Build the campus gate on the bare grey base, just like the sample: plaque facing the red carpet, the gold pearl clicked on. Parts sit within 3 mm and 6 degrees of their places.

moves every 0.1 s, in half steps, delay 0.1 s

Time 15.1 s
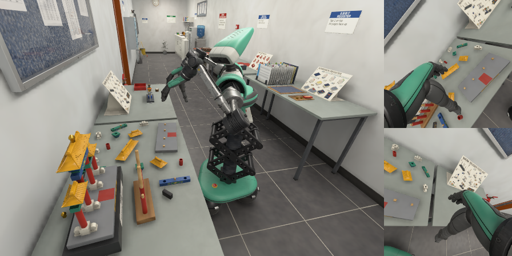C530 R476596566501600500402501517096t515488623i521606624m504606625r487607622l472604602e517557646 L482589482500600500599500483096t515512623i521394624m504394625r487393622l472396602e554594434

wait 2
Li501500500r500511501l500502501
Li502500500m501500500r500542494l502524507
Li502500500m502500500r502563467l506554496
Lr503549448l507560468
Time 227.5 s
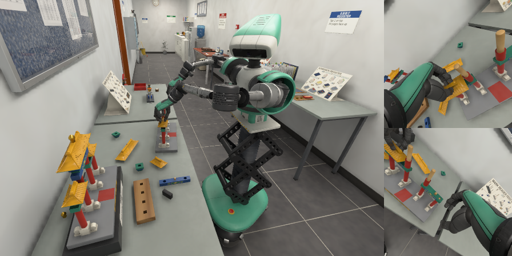C530 R475612554501600500405501469034t515522625i524572625m507571625r490540566l479539559e553563628 L464620484498600499600502503007t514464624i523442625m506442625r490457556l478458551e534558412

Lt500500501i501500500m500501500
Lt500501500i500499500m500499500
Lt500501499i500498500m500498500
Lt500501499i499498500m500498500
Lt500502500i500498500m500498500
Li500499500
Lm500498500r500501502l500501501
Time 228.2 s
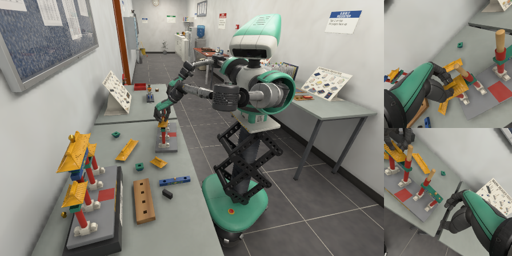C530 R475612554501600500405501469034t515522625i524572625m507571625r490540566l479539559e553563628 L464620484498600499600502503013t514468624i523439625m506439626r490457556l478458551e534558412

R504496486500498500500t500501500i500498500m500498500 L500486498t501505500i500495501m500494500r500502506l501502505
R509488461500494500500 L500462496t501511500i500489501m500489500r500501504l500502504
R514480431500490500500t500501500 L504450486500502500500t500513500i500487500m500487500r500503504l501502504
R518474412500488500500 L511458473500508500500t500509500r500502504l501502503
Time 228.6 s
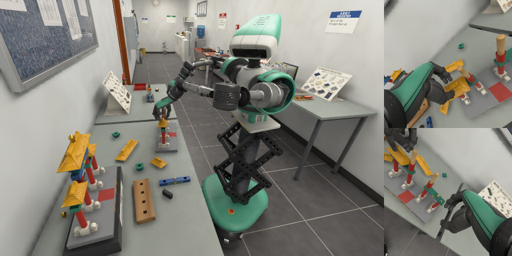C530 R476611551501600500405501468032t515523625i523570625m507570625r490540566l479539559e550565627 L464617484498600499600502503025t515473624i524434626m506433626r490458560l478460555e534557411

R522470400500486500500 L518478454500518500500
R523468394500484500500 L523494440502528500500i500498500l500500502e552500436
R523468392500484500500 L526508433502536498500r500500502
R523470392500484500500 L526516431500538498500
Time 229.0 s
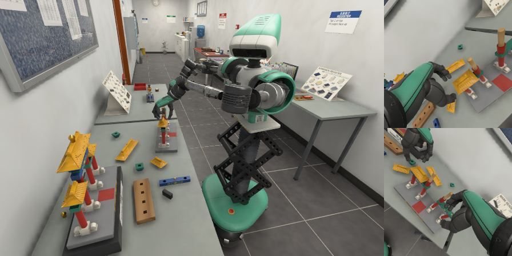C530 R480604529501600500410501457031t515523625i523570625m507569625r490540566l479539559e534574619 L468612474497600499599502488043t515482624i524425625m506424626r490460564l479462558e541555402

R521476392500484500500e412524413 L526522431500538498500r500499501l500499501
R513482391500484500500 L526522433500538500500r500499501
R503494390500484500500 L526522433500538500500
R493506390500484500500 L526522433500538500500
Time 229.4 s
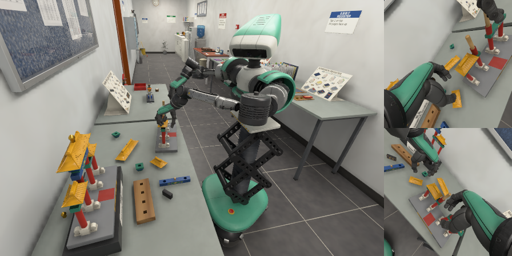C530 R483600507501600500415501448031t515523625i523570625m507569625r490540566l479539559e515580602 L473616460498600500593502462043t515482624i524424625m506424626r490460566l478461559e554559390

R482520393500484502500 L526524433500538498500e552516470
R474532398498484502500 L526522435500538498500e545512477
R467540401498484502500 L526522435500538498500
R463544403498484502500 L526522435500540500500
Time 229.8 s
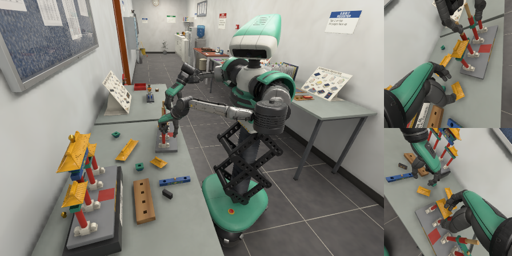C530 R479605485501600501421501438031t515523625i523570625m507569625r490540566l479539559e505584583 L478621446499600501579501439043t515482624i524424625m506424626r490460566l478461559e565562383

R463546405498486502500 L526524433498540500500
R463546405498486502500 L526522433498540500500
R461546405498484502500 L526524433498538498500
R461548405498484502500e497504419 L526528435500538498500
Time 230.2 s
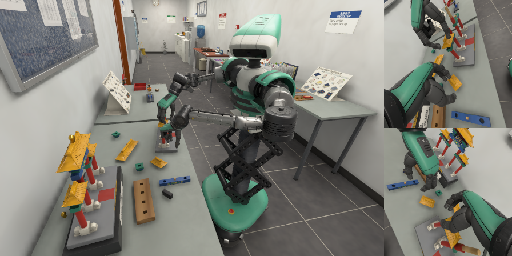C530 R472613468501600501427501431031t515523625i523570625m507569625r490540566l479539559e502587566 L483625435499600500562501422043t515482624i524424625m506424626r490460566l478461559e572567380

R464556413498484502500 L523532438500540500500
R467566422498486502500 L523540442498540500500
R473580438498486502500 L520548450498536500500
R479590457498488502500 L515558459498532500500e483514506
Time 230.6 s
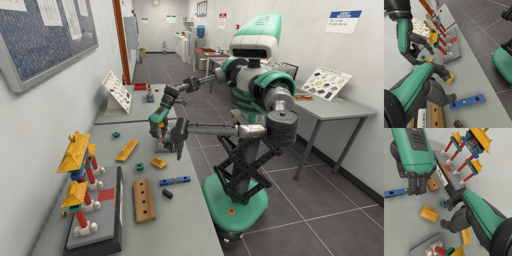C530 R465626448501600501437502423031t515523625i523570625m507569625r490540566l479539559e502588549 L488633420500600500536500407043t515482624i524424625m506424626r490460566l478461559e574570379

R486588478498492502500 L511562473498524500500
R493580491 L506560487
R496564500 L505546495
R498548502 L502522498500500500500
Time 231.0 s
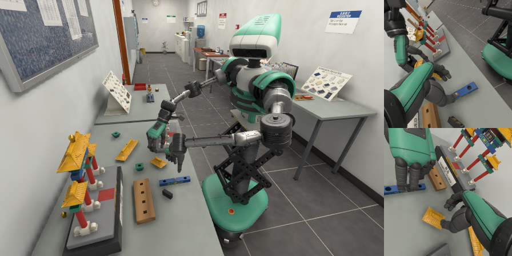C530 R463643443501600501441501419031t515523625i523570625m507569625r490540566l479539559e505594542 L490645415500600500523500403043t515482624i524424625m506424626r490460566l478461559e572574380

R498530502 L500504500
R500514502
hold
R500500502
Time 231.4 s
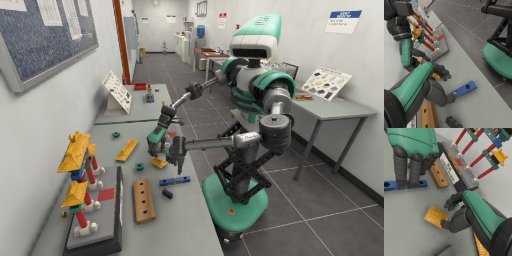C530 R463648443500600500441501419031t515523625i523570625m507569625r490540566l479539559e507597542 L490647415500600500523500403043t515482624i524424625m506424626r490460566l478461559e571575381

hold
hold
hold
L502500502
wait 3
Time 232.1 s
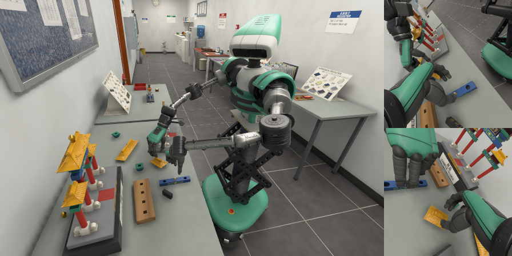C530 R463648443500600500441501420031t515523625i523570625m507569625r490540566l479539559e507597542 L490647415500600500523500403043t515482624i524424625m506424626r490460566l478461559e571575381

R498516498
R496534498500498500500
R498542498
R498536500t500503500i500498500m500497500
R500528500t500503499i500499500m500498499 L500498500
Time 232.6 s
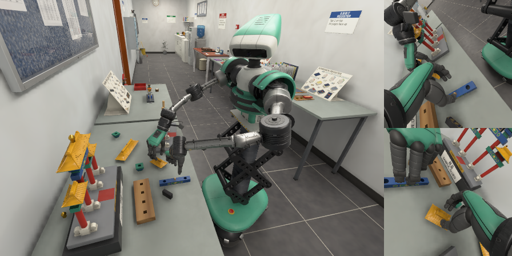C530 R462653443501600501441501419031t515523625i523570625m507569625r490540566l479539559e508599541 L490647415500600500523500403043t515482624i524424625m506424626r490460566l478461559e571575381

R500520502t500509498i500497499m499496498r500500498l500500499e500502500
Rt500501500i501500500m499500500r499500500l500500501
Rt500505499i500498500m500498500r500500499l500500499
Rt501509498i499496499m500495499r500500497l500500498
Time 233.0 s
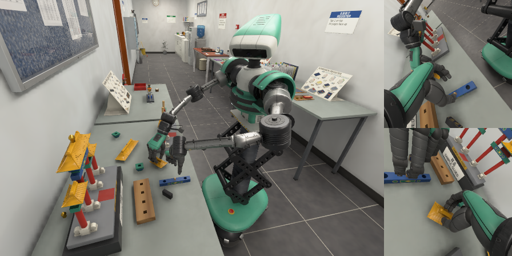C530 R462658443500600501441501419022t515530623i524567625m506566624r490540565l479539559e508600540 L490647415500600500523500403043t515482624i524424625m506424626r490460566l478461559e571575381

Rt500499501i500499501m500499501r500500501l501500500
Rt499500502i500498501m500497501r500500502l500500501
Ri500498501m500497501r500500502
Rt500504500i500494500m500495500
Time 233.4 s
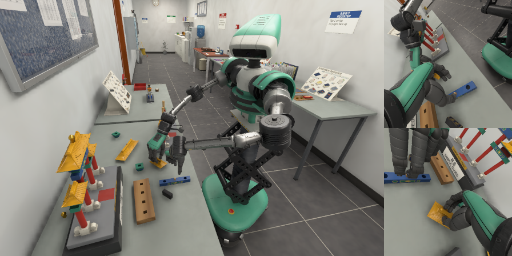C530 R462658443500600500441501419019t515531624i524566626m506564625r490540566l479539559e508600540 L490647415500600500523500403043t515482624i524424625m506424626r490460566l478461559e571575381

Rt500506500i500494500m500495500
Rt500506500i500494500m500495500
Rt500500499i500494500m501500500
Rt500505498i500497499m500498499
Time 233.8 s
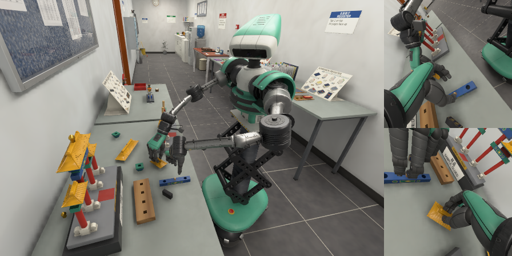C530 R462658443500600500441501419009t515535625i524560626m506559626r490540566l478539559e508600540 L490647415500600500523500403043t515482624i524424625m506424626r490460566l478461559e571575381

Rt501513495i499495497m500495497r500500498l501500498
Rt502520493i498494497m499492496r500500497
Ri498493497m499491496r500500497l501501497
Rr500500497
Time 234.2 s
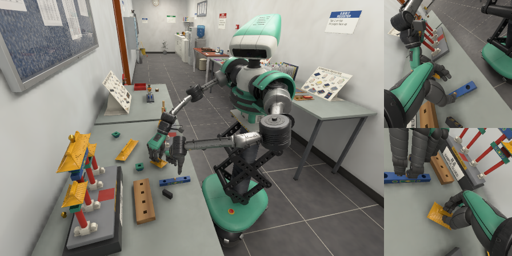C530 R462658443500600500441501419007t515536624i524558625m506558625r490540564l479539558e508600540 L490647415500600500523500403043t515482624i524424625m506424626r490460566l478461559e571575381

Rt502517494i499492497r500500497l501500498
Rr500500497l500500498
Rr500500497l500500498
R502496500 L500502500
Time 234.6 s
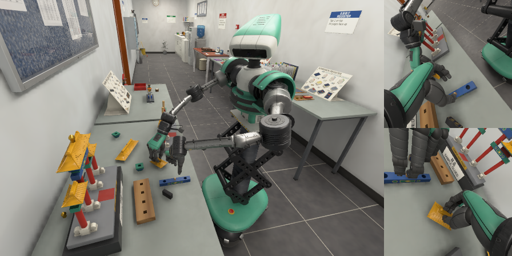C530 R462658443500600500441501419007t515536624i523558625m506558625r490540561l479540555e508600540 L490647415500600500523500403043t515482624i524424625m506424626r490460566l478461559e571575381

R506478501r500501497l500501498 L497518494500502500500
R514458504500502500500 L495532487
R535454510500508500500 L495536487
R561464515500514498500t503517494r499501499l500501499 L497528494
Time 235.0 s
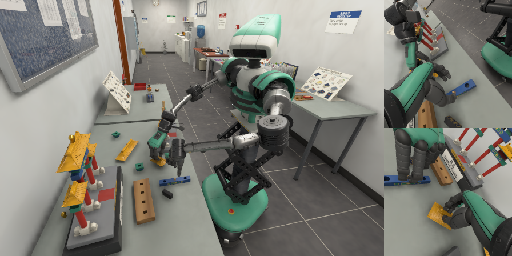C530 R463654443500600500441500419007t515536624i524558625m506558625r490541557l479541552e508599542 L489650414500600500522500403043t515482624i524424625m506424626r490460566l478461559e570576381

R588478520500518498500 L498516498
R602486526500522500500e504518537 L500504498
R600492536500522500500t502517494r500501499l500500499
R589490547502522498500
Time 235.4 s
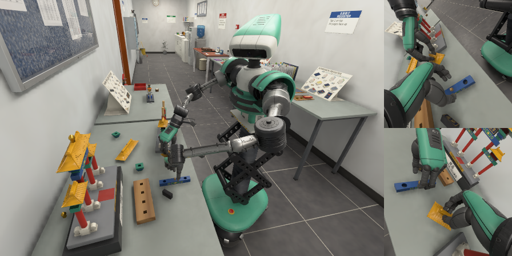C530 R479648447500600500432500427007t515536624i524558625m506558625r490542557l478542552e507601550 L489654413500600500522500403043t515482624i524424625m506424626r490460566l478461559e569578382

R565486564502522498500
R541480577502522498500
R514474590502522498500
R494470598502522498500e501486579
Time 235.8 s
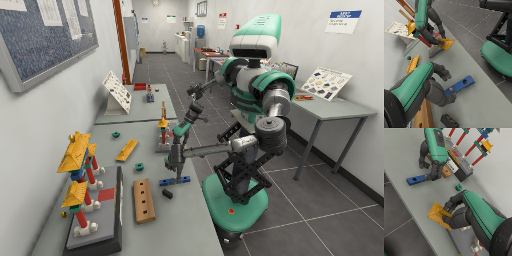C530 R492646456500600500422500437007t515536624i524558625m506558625r490542556l478542551e509605560 L489654413500600500522500402043t515482624i524424625m506424626r490460566l478461559e569578382

R480468604502524498500e502480585
R475466606502524498500e508478584
R476466604502524498500e514478582
R476466604502524500500e518474583
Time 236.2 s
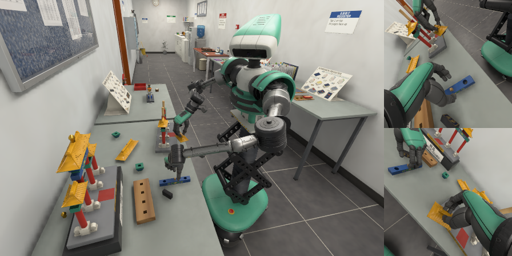C530 R490639479501600500412500452007t515536624i524558625m506558625r490542556l478542551e510602576 L489654413500600500522500402043t515482624i524424625m506424626r490460566l478461559e569578382

R476466604502524498500e523472581
R476466604500524498500e527468580
R476466604500524498500e531464578
R476468604502524500500e535462577
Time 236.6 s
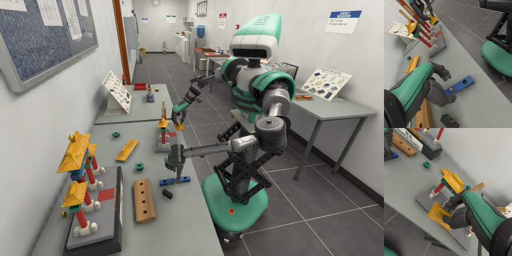C530 R485631500501600499405500467007t515536624i524558625m506558625r490542556l478542551e515596593 L489654413500600500522500402043t515482624i524424625m506424626r490460566l478461559e569578382

R479468596502522500500e538460567
R484470587502520498500
R494476572502516498500
R503484557502514500500
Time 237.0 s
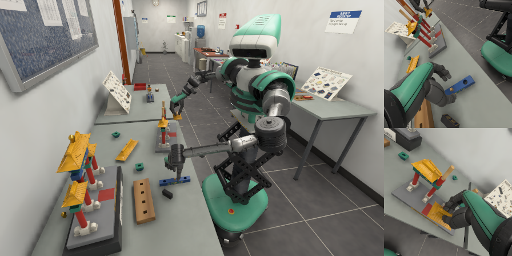C530 R481625520501600500402501483007t515536624i524558625m506558625r490542556l478542551e523588608 L489654413500600500522500402043t515482624i524424625m506424626r490460566l478461559e569578382

R504490531500508500500
hold
hold
R500500500
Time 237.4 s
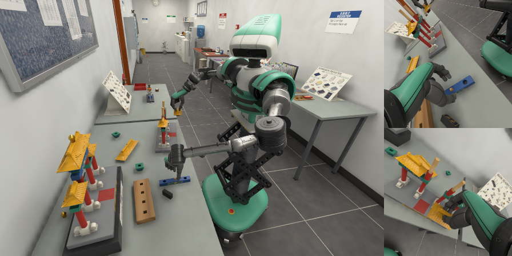C530 R482623527501600500401501489007t515536624i524558625m506558625r490542556l478542551e528584613 L489654413500600500522500402043t515482624i524424625m506424626r490460566l478461559e569578382

L500502500
L500516500
L500530500
L500538500
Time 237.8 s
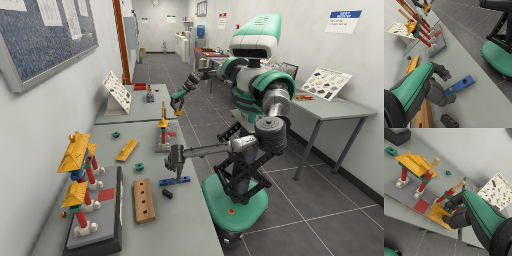C530 R482623527501600500401501489007t515536624i524558625m506558625r490542556l478542551e528584613 L489655413500600500522500402043t515482624i524424625m506424626r490460566l478461559e569578382

L500536500t500497500i500502500m500503500e485508506
L500528500i500501500m500502499e489504505
L500516500t501491499i500504500m500505499r500500498l501500499
Lt501500500i500499500m500501500r500501500l501500500
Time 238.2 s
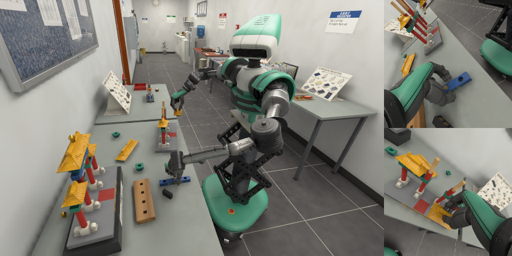C530 R482623527501600500401501489007t515536624i524558625m506558625r490542556l478542551e528584613 L489662413500600500522500402039t515480624i524425625m506426625r490460566l478461559e567580383

L500502500t500494499i500503500m500504500r500500499
L500500500t499503500i500501500m500500501r500500501l500500501
Lt499497500i500505500m500504500
Lt500492501i500509500m500509500
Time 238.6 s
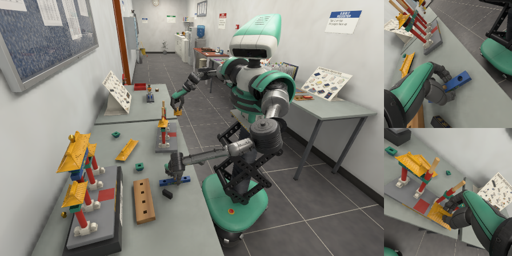C530 R482623527501600500401501489007t515536624i524558625m506558625r490542556l478542551e528585613 L489664413500600500522500402032t515475624i524428625m506429625r490460565l479461559e566581384

Lt500490501i500511500m500512500
Lt500498500i500503500m500501500
Lt501494497i499501499m500502498r500500499l500500499
Lt502485494i499504498m500506496r500500497l500500497
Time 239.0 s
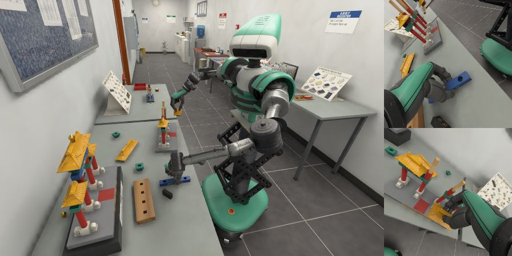C530 R482623527501600500401501489007t515536624i524558625m506558625r490542556l478542551e528585613 L489664413500600500522500402021t515472625i524436626m506436626r490460566l479461560e566581384

Lt502482494i499508498m500509496
Lt501484495i499508498r500500497l501500497
Lt501484495i499509497m499510496r500500497
Lr500500497l501499498
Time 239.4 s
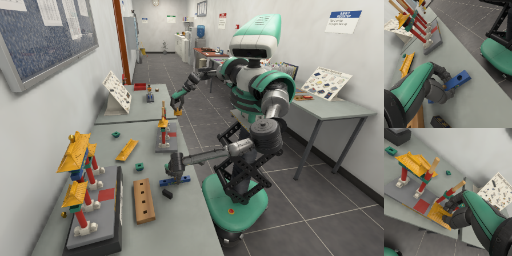C530 R482623527501600500401501489007t515536624i524558625m506558625r490542556l478542551e528585613 L489664413500600500522500402019t516469623i523435625m507435625r490460563l479461557e566581384

Lt501483495r500500497l500500498
Li499508498r500500497l500500498
hold
R500486502 L500484502m500509497r500499498l500499498
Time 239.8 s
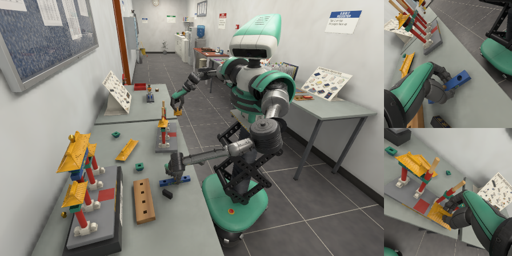C530 R482623527501600500401501489007t515536624i524558625m506558625r490542556l478542551e528585613 L489664413500600500522500402019t516470624i523436625m506436625r490460559l479460554e566581384

R496462502 L499460506
R489436505 L494438517500492500500
R481418506 L490428535500478500500r499499499l500499499
R468410512502500502500 L486424549500466500500
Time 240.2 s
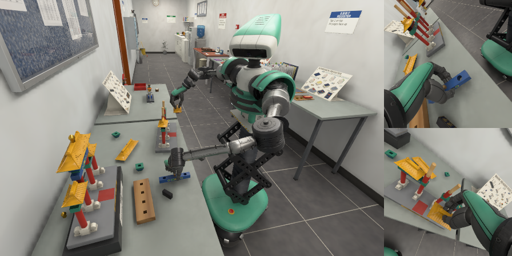C530 R481616527501600500401501489007t515536624i524558625m506558625r490542556l478542551e526583612 L488657415500600500524500403019t516470624i523435625m507436625r491459558l479459552e568578382

R456410517 L485426559500464500500
R443414521502500502500 L482432564500464500500t500483495r500499499e505466495
R434422526e483474490 L482434568500462500500
R434444526500500502500 L482436570502462500500
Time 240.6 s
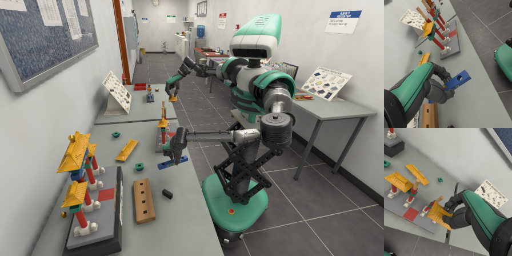C530 R472598531500600501401500489007t515536624i524558625m506558625r490542556l478542551e522579610 L485642426500600499546499411019t515470624i523435625m507436625r490458557l478459551e571572380

R443472523500500504500 L482436570502462500500
R458508517 L482436568502462500500
R472540513502500502500 L482434568500462500500
R485566508502500502500 L482436568500462500500
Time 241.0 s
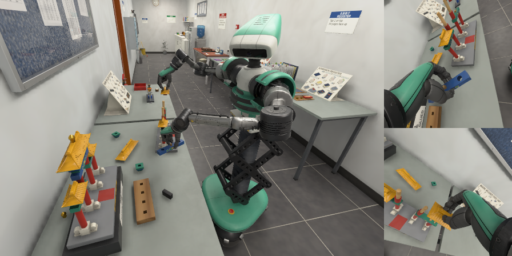C530 R461592535498600501401499488007t515536624i524558625m506558625r490542556l478542551e521576609 L482629440500600499568500427019t515470624i523436625m507436625r490458556l478459551e569566381

R494580503 L482436568500462500500
R498580502 L482436568500462500500
R502572500 L482436568500462500500
R502556500 L482436570502462500500e447458538
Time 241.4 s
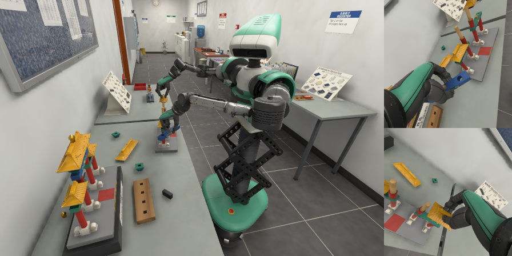C530 R458607537498600502401498488007t515536624i524558625m506558625r490542556l478542551e524580611 L478616453500600499585499447019t515470624i523436625m507436625r490458556l478459551e562559385

R502540500 L482434568502462500500e446452544
R500524500 L482436568500462500500e446450552
R500510500 L482436568500462500500
L482438568500462500500
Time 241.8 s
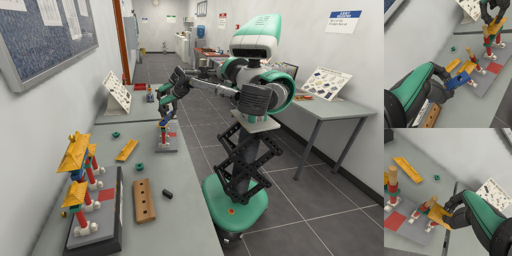C530 R459616537498600502401498488007t515536624i524558625m506558625r490542556l478542551e526582612 L474604467500600499596499472019t515470624i523436625m507436625r490458556l478459551e552550393

Rt501516494m500491495r500501500 L482438564500464500500
L485444559500468500500
L488454549500474500500
L492468535500482500500
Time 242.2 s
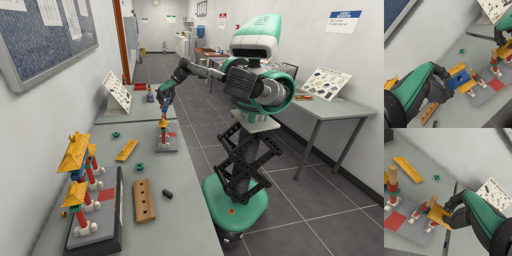C530 R458616537498600502401498489007t515536624i524558625m507558625r490543556l478542551e526583612 L471591481501600499600499497019t515470624i523436625m507436625r490458556l478459551e542542407

L496484516
hold
L502500498500500502500
hold
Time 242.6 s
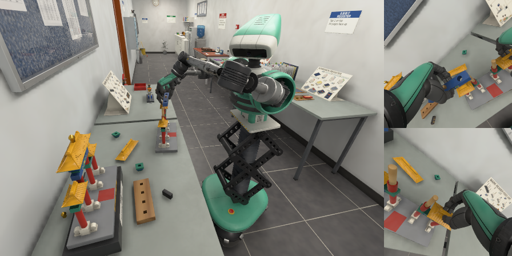C530 R458616537498600502401498488007t515536624i524558625m507558625r490543556l478542551e526583612 L470587485501600499600499505019t515470624i523436625m507436625r490458556l478459551e539539412

hold
Lt502483495m499510496r500499499
R500502502498498500500
R500506502496498500500
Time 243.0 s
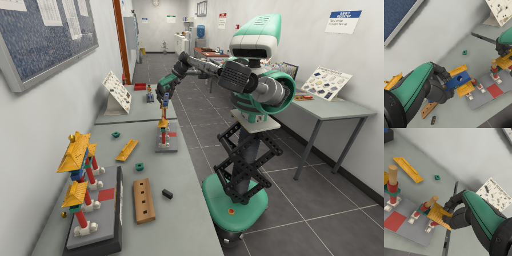C530 R458616537498600502401498488007t515536624i524558625m507558625r490543556l478542551e526582612 L470587485500600499600500505019t515470624i523436625m506436625r490458556l478459551e539539412

R502508502496498500500
R502510500 L500498500
R500510500
R500510500
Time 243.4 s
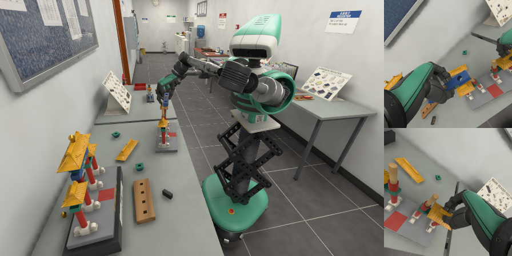C530 R459618537498600499401498487007t515536624i524558625m507558625r490543556l478542551e528582613 L470588485500600499600500505019t515470624i523436625m506436625r490457556l478459551e539539412

R500510498
R500510500
R500508500
hold
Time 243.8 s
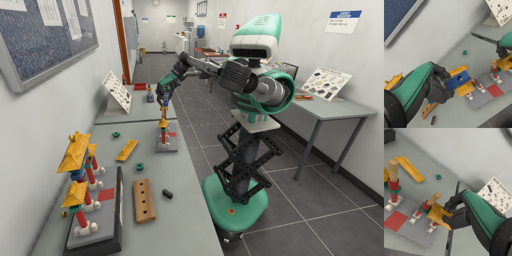C530 R458620537498600499401498487007t515536624i524558625m507558625r490543556l478542551e528583613 L470587485500600499600500505019t515470624i523436625m506436625r490457556l478459551e539539412

R502502500
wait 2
Rt501508498i499496499m499496499
Rt500499500i500499500m500499500
Ri500501500m500501500
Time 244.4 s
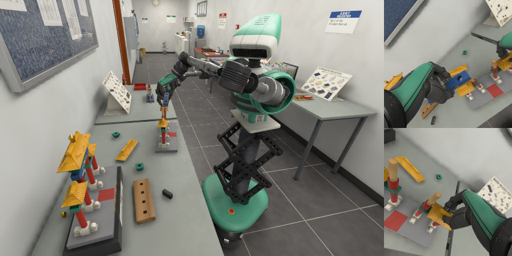C530 R459620537498600499401498487008t515536624i524559625m506558625r490543556l478542551e528583614 L470587485500600499600500505019t515470624i523436625m506436625r490457556l478459551e539539412

Rt500499500i500502500m500502500
Rt500499500i500503500m500503500
Rt500498500
hold
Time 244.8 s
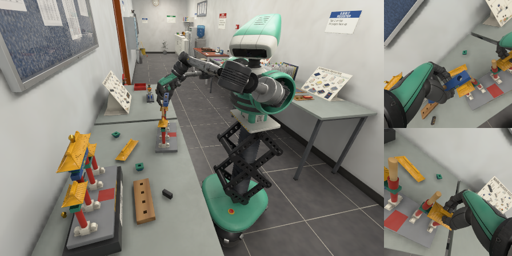C530 R459621537498600499401498487013t515533624i524561625m506561625r490543556l478542551e528583614 L470587485500600499600500505019t515470624i523436625m506436625r490457556l478459551e539539412

Rt500498500i500501500m500501500r500498503l501499504
R500486500t500495500i500504500m500505500r500497504l500499503 L497502512
R500464502t500495500i500505500m500505500r500499505l501498506 L488508535e482494534
R497452510r500499503l500499503 L481514562498498500500e469494561
R493462525l500500503 L474518582e463500574
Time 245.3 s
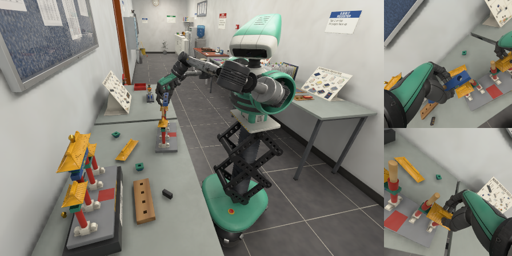C530 R459618537498600500401498487022t515528624i524565625m507565625r490541560l478540555e528582614 L469588488500600499600500505019t515470624i523436625m506436625r490457556l478459551e538539415

R490488549500500498500r500500502l500500502 L473524589e462506584
R483510573500500498500r500500502 L474528588500500502500
R482530588r500500502 L477534574500500504500
R479540594500500498500r500500502l501500501 L481538556
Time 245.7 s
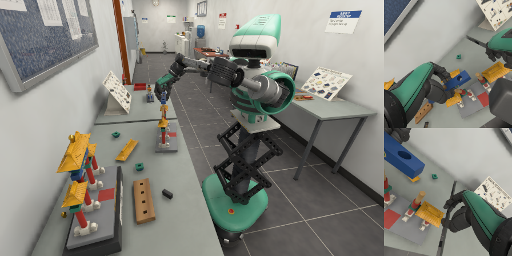C530 R456614546499600500401499487025t515527624i524567625m507566625r490540563l478540558e532579618 L464593505500600498600500506019t515470624i523436625m506436625r490457556l478459551e530540431

R481548594r500500502 L490540535
R479550592500500498500r500500502 L496536516
R480554588 L500524504
R482562582 L500512500
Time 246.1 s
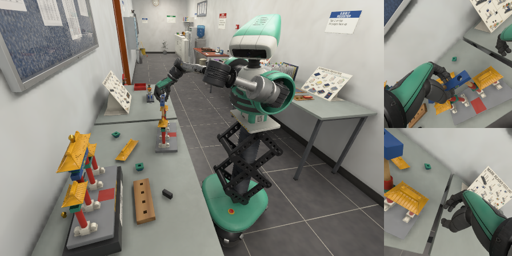C530 R452624565500600500401500487025t515527624i524567625m507566625r490540565l479539559e542573624 L461601513499600498600501506019t515470624i523436625m506436625r490457556l478459551e527544439

R486570569500500498500
R490574551
R494572530 Lt500483495
R498564516
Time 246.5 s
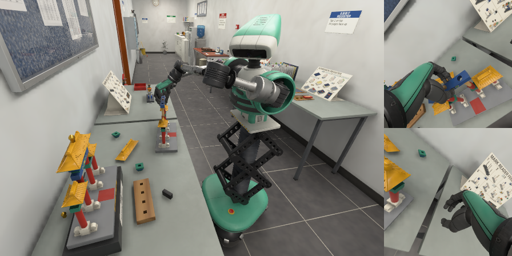C530 R450635578501600500401501487025t515527624i524567625m507566625r490540566l479539559e545572625 L461602513499600498600502506019t515470624i523436625m506436625r490457556l478459551e527545439

R499544506
R500520502
hold
R502500500502500500500
